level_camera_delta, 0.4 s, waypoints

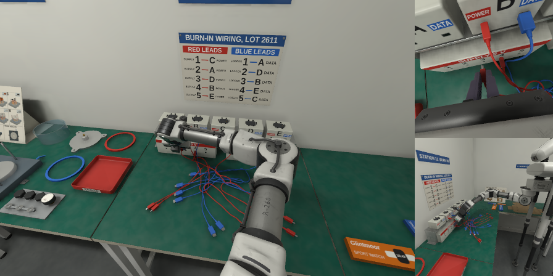R -115 558 628, 8 84 54, 99 0 -15, 11. Base. Head 7 39. Camera 657, 0 63 78, 100 0 0

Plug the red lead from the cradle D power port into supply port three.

R502553509501500500489 B500500500
